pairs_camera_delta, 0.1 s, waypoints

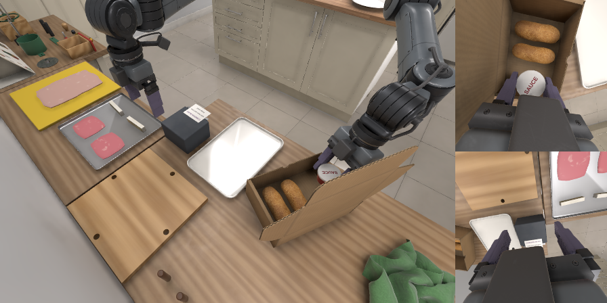R -217 -130 579, 1 61 79, -75 -52 41, 94. L 250 58 543, -28 67 68, -37 -73 57, 54. Base. Camera 1446, -1 -61 -79

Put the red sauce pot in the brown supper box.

R: position x=+0 y=+0 z=+0 | L: position x=+1 y=+43 z=+55 rotation rx=+0.2 ry=+0.1 rz=+0.4 grip=-2
